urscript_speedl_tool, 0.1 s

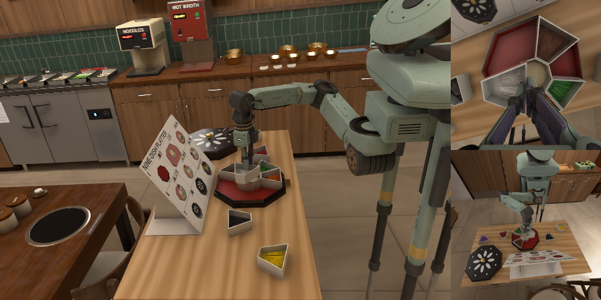R 18 619 1057, 0 100 -1, 41 1 91, 3. Base. Camera 731, -5 46 89, 99 10 0

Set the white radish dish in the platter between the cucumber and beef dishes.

speedl(in_tool([0.069, 0.282, 0.009, 0.00, 0.00, -0.69]), a=5)
rq_move(255)
set_base([0.000, 0.000, 0.00])
